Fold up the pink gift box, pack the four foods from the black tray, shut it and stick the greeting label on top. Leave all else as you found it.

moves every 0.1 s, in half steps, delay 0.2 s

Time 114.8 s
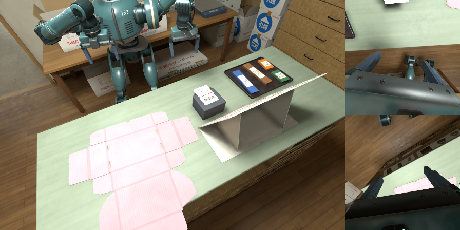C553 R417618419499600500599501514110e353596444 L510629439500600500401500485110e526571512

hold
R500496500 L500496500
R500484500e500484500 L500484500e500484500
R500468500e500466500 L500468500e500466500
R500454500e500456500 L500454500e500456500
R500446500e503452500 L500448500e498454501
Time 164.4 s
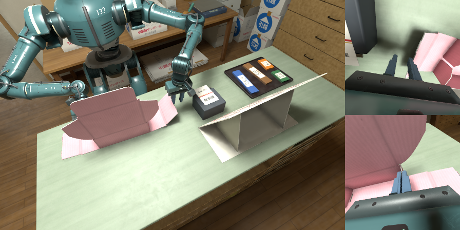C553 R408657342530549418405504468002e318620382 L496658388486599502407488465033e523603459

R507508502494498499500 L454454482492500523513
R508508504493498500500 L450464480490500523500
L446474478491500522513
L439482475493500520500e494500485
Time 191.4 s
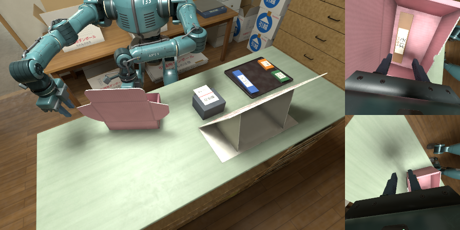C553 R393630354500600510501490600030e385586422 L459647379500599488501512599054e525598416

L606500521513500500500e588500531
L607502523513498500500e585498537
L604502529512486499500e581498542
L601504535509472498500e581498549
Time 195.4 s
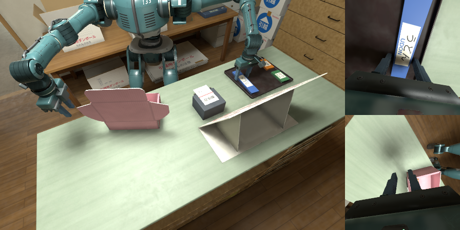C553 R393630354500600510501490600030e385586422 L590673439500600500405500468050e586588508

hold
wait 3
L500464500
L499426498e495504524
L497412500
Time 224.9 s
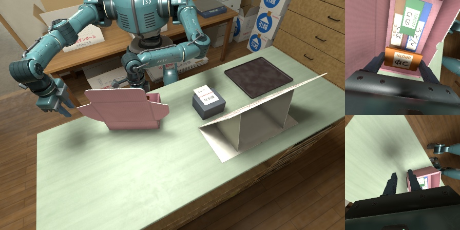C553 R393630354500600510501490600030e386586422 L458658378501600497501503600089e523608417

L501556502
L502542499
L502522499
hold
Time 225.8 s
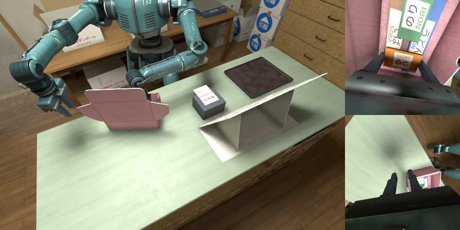C553 R393630354500600510501490600030e386586422 L458669378500600497501503600089e523614419

hold
L500492500
L500454500e505472494
L502414499e508454491
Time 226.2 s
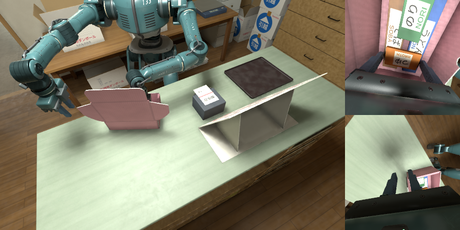C553 R393630354500600510501490600030e386586422 L458669378500600497501503600099e523614419

L509402498500500500503e510454493
L517410500501500502483e514456495
L537432500504500502500
L554456499507500500466
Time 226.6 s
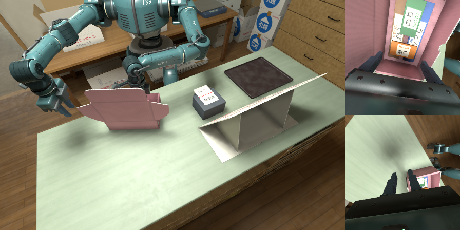C553 R393630354500600510501490600030e386586422 L460649378500600497501503600102e525604417

L566472501509500498500
L571476502507500500469
L574478502507500500500
L574480502507500500472e546482515
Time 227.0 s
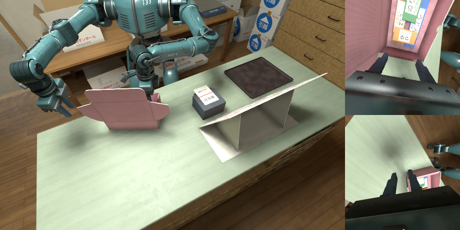C553 R393630354500600510501490600030e386586422 L476641378500600502501498600061e534601419

L572480499507500500500e545472516
L568478494507500500483e540466517
L566476478507500500500e526468511
L560474457
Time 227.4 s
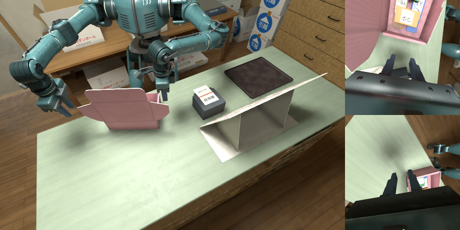C553 R393630354500600509501491600030e386586422 L491636376500600508501492600030e545596423

L547474432503500500500
L529476416
L502486416
L483494428
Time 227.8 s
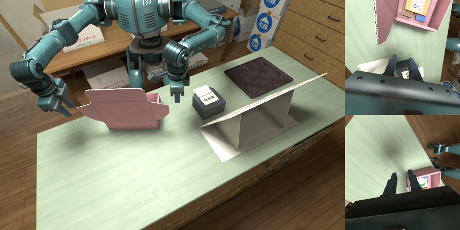C553 R393630354500600509501491600030e386586422 L500631363500599511501489599030e539591421

L483500458
L494500485
L500500497497500500500
hold
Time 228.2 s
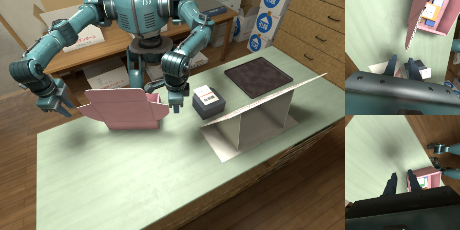C553 R393630354500600509501491600030e386586422 L498630354500599510501490599030e526588417

L497502500
hold
hold
hold
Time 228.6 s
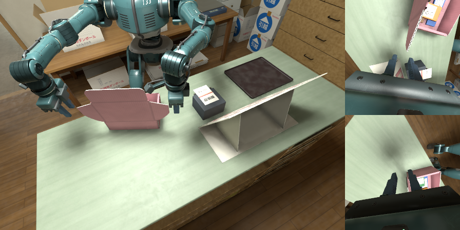C553 R393630354500600510501490600030e386586422 L497631354500600510501490600030e526588417

L498500501
hold
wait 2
R524500505500500500496 L477500502500500500495
R546500508500498500492 L455500506500500500492
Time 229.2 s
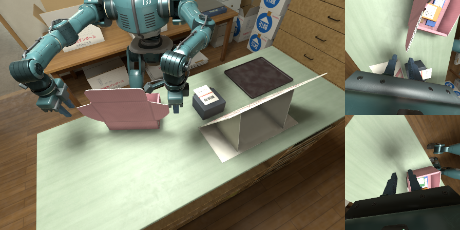C553 R394630354500600509501491600030e386586422 L497631354500600510501490600030e526588417

R554500509 L445500506500500500500
R553500511 L449500505500498500500
R532500506 L468500504
hold
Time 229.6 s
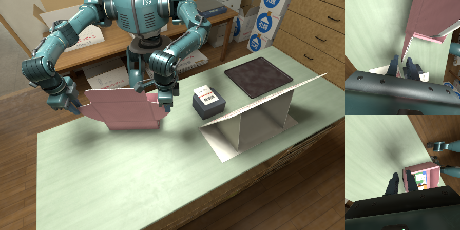C553 R404630355500600509500491600022e386588422 L487631355500600510500490600022e521589416

hold
R500500500500500500478 L500500500500500500478
hold
hold
hold
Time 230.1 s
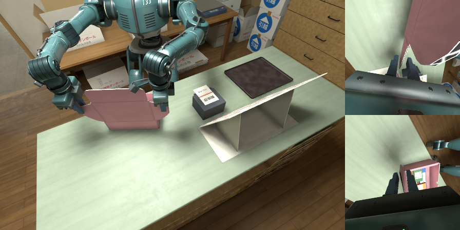C553 R405630356500600509500491600012e387588422 L485630355500600510500490600013e520589416

hold
hold
hold
hold
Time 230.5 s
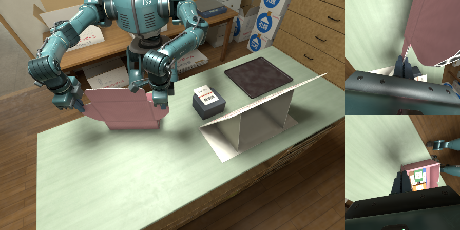C553 R405630355500600509500491600002e387588422 L485630355500600510500490600002e520589416

hold
hold
L503500500
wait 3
R500498510500520503500 L502498509500480497500
R501498522499540506500 L502498519499460496500e527500502
R504498525498546504500 L498498524499452496500e536498508
R504498525498548504500 L496498525499452496500
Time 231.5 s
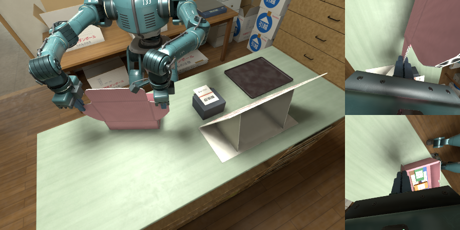C553 R406629357500600509515492598002e382589423 L485630357500600509486491599002e523589416

R505498524496548505500 L494500525498452497500
R506500525495548504500 L491500524496450498500
R509500526495548504500 L489500526496450498500
R511502524494550502500 L488500527494452499500
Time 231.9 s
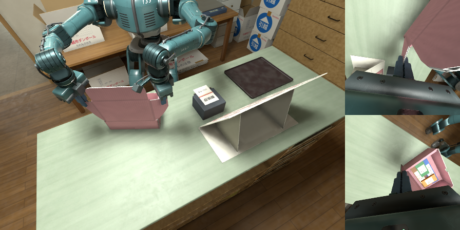C553 R408629364500600504553496585002e373592425 L483630363500600505447496585002e530590418

R512502526491550502500 L486502525494452499500
R514504525491550502500e471508512 L484504525493452500500
R515506524490548500500e474506509 L484504525491452502500e518502504
R517506522489548498500e477510510 L484506525490452503500
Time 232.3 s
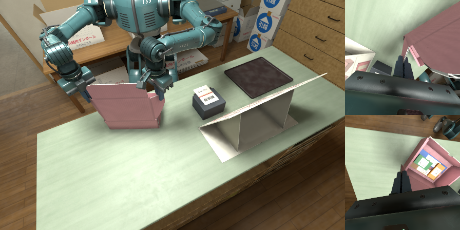C553 R411630369500600497580502560002e367595427 L480630369500600497421502561002e535592419

R518508521488548497500 L481508524490452503500
R518510521486548495500 L480510523488450504500
R518510521485548494500 L478510521488452507500
R520512520485550494500 L479512518486452508500
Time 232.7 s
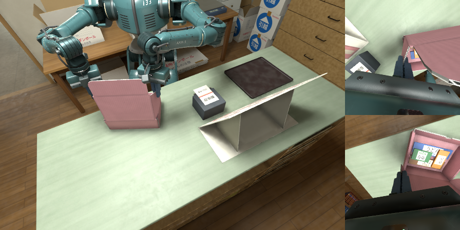C553 R414631373500599488594504533002e362598429 L477632373500599488405504532002e539593420

R520512517484548492500 L479514518486452508500
R518514517480544490500 L480516517483456510500
R510520520475526494500e489512508 L488522521478476507500e519508508
R502524523469508498500e464520525 L499528526471494502500
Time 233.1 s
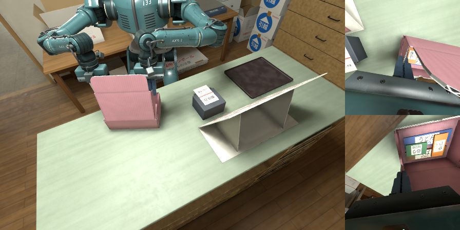C553 R419633377500597474600499498002e359602431 L472634377500596474400499497002e540596421

R496530525463500500500 L503534528466502498500
R495534524461498502500 L504538525463502498500
R496536521460498503500 L504542522463502498500
R496536518461498502500 L504542519465502496500
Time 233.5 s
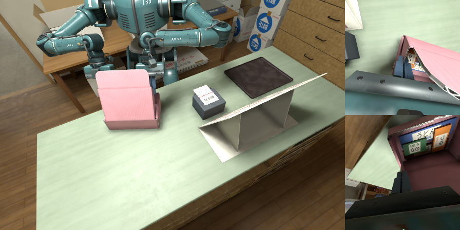C553 R419641383500583445600498497002e350607438 L472641383500583444400498497002e546599424

R497530512471498502500 L505536514472502496500
R498522507480498500516 L503528508480500497500
R500512503490500500500 L502518503
hold
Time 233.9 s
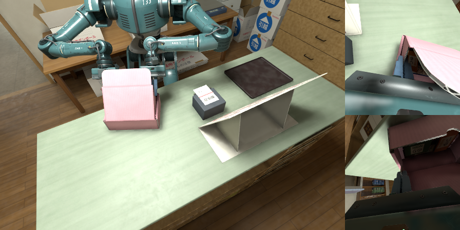C553 R419646386500570428600499499006e346614443 L472646386499569428400498499002e548605426

L503508500504500499500
R498496504
R495470526497494500500 L503502498510500500500
R491446544490486497500 L502494496517498500500
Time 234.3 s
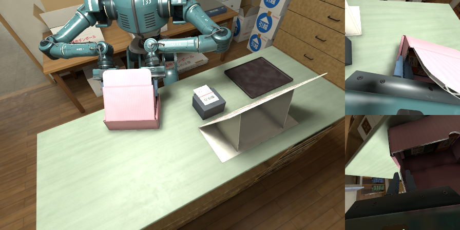C553 R419646386500569428600499499018e346614443 L472646386499568427400498499002e548605426

R484450529476468495500 L504492495520498500500
R480466503462450493505 L504494495517500500500
R478472494457442492500 L502498496513500498500
R478474494460444493500 L502502499
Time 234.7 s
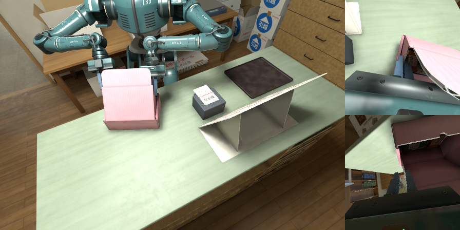C553 R415635392525552418596498527023e332610457 L472644385499576435400498500002e548603426

R478474494460444493497
R480472493457444492500
R482470496457442492500
R488472497455438494506
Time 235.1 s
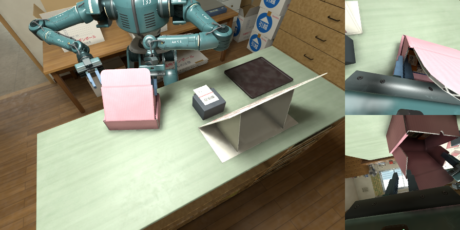C553 R410629391561524424576509564020e321605480 L472643385499576436400499499002e548603425

R498470497451436491500
R510468497450432490512
R520466497447428489500
R525466496447426489507
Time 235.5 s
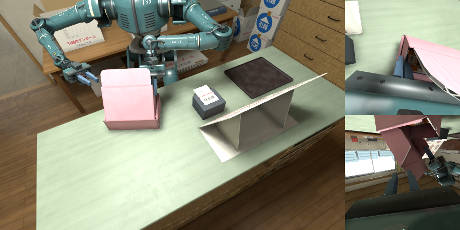C553 R410624390588501453544530584033e322609479 L472643385499577436400499499002e548602425

R525468496447428489500
R522474499454438492500
R513486500476466495500
hold
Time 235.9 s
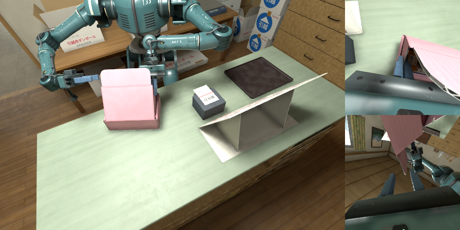C553 R415617390599487510501563578040e335617457 L472643385500577436400499499002e548602425

R498500501
hold
R506498495503500500491
R520492487508500501500
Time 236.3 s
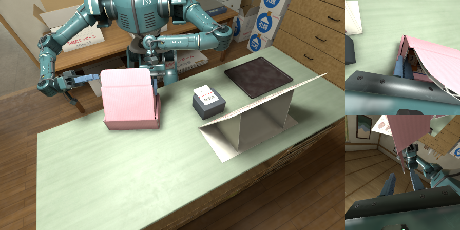C553 R415617390598486511500563578040e337618455 L472643385500577436400499499002e548602425

R532490483510500500486
R538494491
R533498498
R524500502500498500476
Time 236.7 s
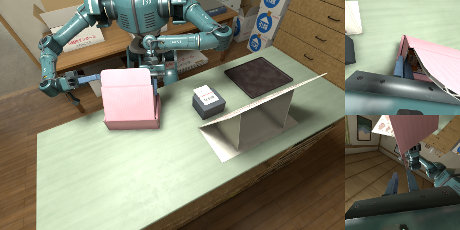C553 R421615387598486510500559581024e339618452 L473643384500577436400498498002e548603425

hold
R514502499 L491504502505504496500
hold
hold
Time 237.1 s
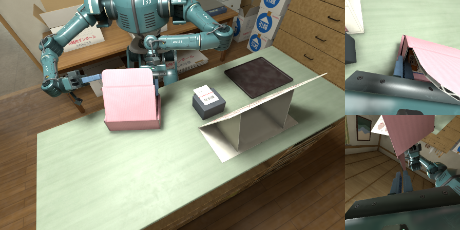C553 R422615387598486511500559581000e340618451 L474643384500577436400498496002e549603426

hold
R486506498500500500540
R463510498
R468506497
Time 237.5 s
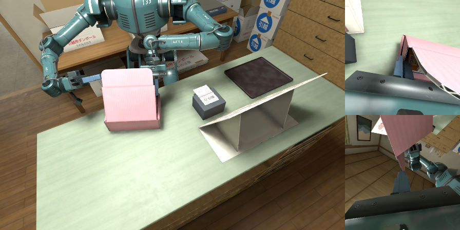C553 R421615387598486511500559581003e340618451 L473643384500577436400498497002e548603426

hold
hold
hold
hold
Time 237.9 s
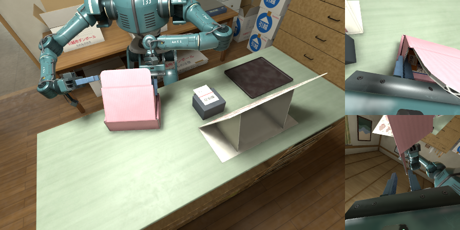C553 R417616387598486511500559581039e339618452 L473643384500577436400499498002e548602425

hold
R509504508493498500496
R522508516487496500492
R531506512490498500500
R532502503
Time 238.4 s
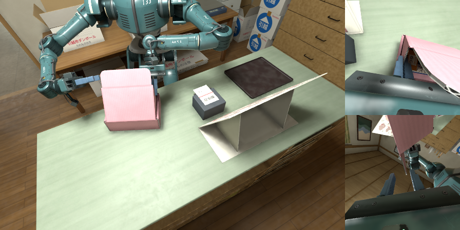C553 R418617388598486512499562578035e339618452 L473643384500577436400499498002e548602425

R521500502
hold
hold
R500500500500500500468
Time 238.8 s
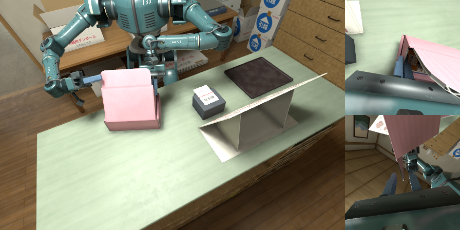C553 R423617389598487513498564577032e340619451 L473643384500577436400499498002e548602425

R500500500
hold
hold
hold
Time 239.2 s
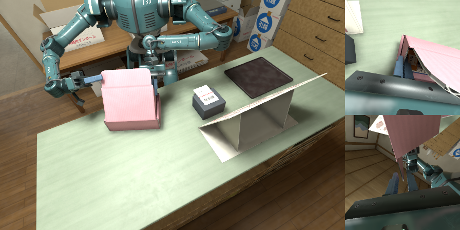C553 R423617389598487513498564577009e340619451 L473643384500577436400499498002e548602425

hold
hold
hold
L500500500500500500500
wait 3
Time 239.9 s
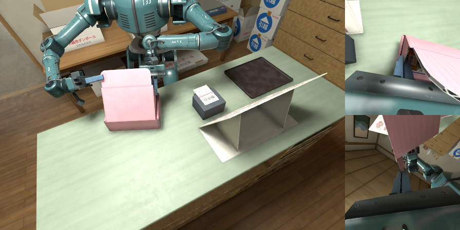C553 R423617389598487513498564577002e340619451 L473643385501577436400499498002e548602425

L499500498500500500516
hold
hold
hold
L504490512501500502500
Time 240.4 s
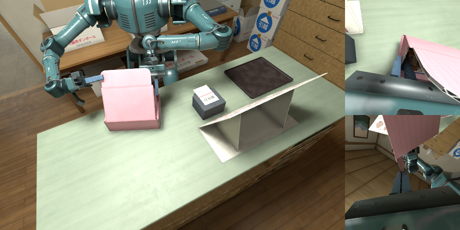C553 R423617389598486513498564577002e340619451 L472643384501577436400499498018e548602425

L513466538503498500500
L533450548
L566460525
R500506503493500500500 L580474500502508499505
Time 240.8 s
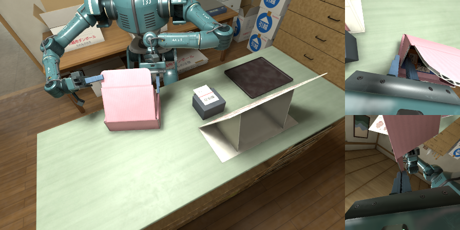C553 R423617389598486513499564577002e340619451 L475638390501578437400499498018e551600427

R500514513470500500500 L554480489505528496500
R500524523452500499500 L522482483508544494500e549480546
R500530523440500500500 L510482477508548494497e535480536
R500532520434500499500 L509480476507548492500
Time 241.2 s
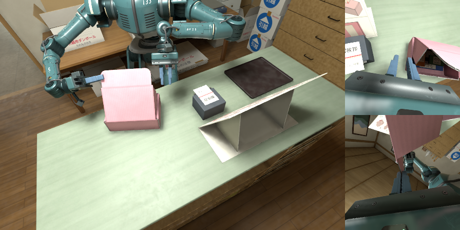C553 R423619391598488515499575566002e340621452 L487633390494579439401501512023e566596438

R500534517429500498500 L506482478507548492500
R499538516424500499500 L503484480506550495500
R500540510422502499500 L498486484506550495500
R500540507419502498500 L488488487507550492496
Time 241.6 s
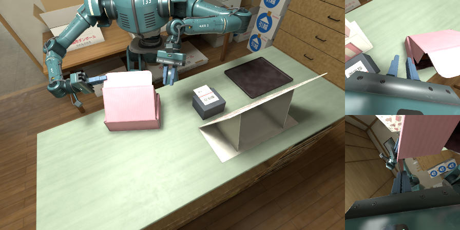C553 R423626395598496519500598522002e340624454 L489629385478583449412505547020e570594443

R501540502419502498500 L469492488507550492500
R500538497420500497500 L450498490507548492495
R500536493422500499500 L432506496507548492500e451494451
R500532490426502498500e502512506 L421510501505548494497
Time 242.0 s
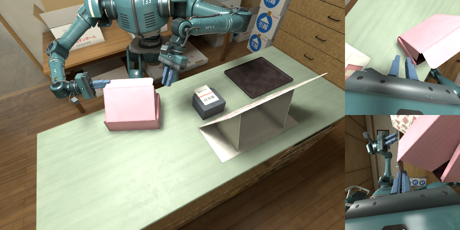C553 R423635397598506518501593462002e341629456 L484627382465587465436505576012e566594438

R500530487429502498500 L418510504505550494500
R499526486433500497500 L419512505507550492494
R499524486439500498500 L421514504507548492500
R500520487449502498500 L422516503505542494500
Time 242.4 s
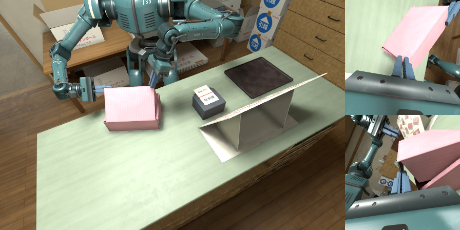C553 R423642394598514513502559420002e343632458 L467629382461591484469503595002e551593427

R501520494467502500500 L430522503505530496500
R500518500479500498500 L437532499503518498500
R500518500482500499500 L443538497
R500518500484500499500 L454534499
